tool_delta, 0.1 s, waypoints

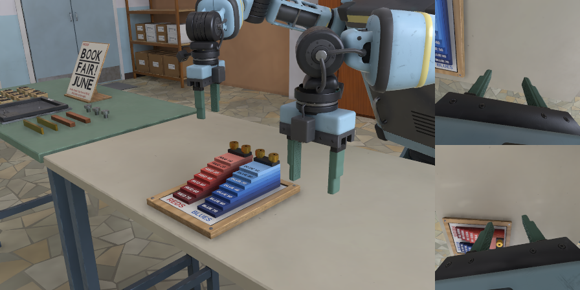R -36 284 1068, -1 100 1, 49 -1 87, 60. L 146 298 652, -1 100 0, 68 1 -73, 66. Base. Camera 434, -2 33 94, 100 5 0

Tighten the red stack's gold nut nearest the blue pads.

done
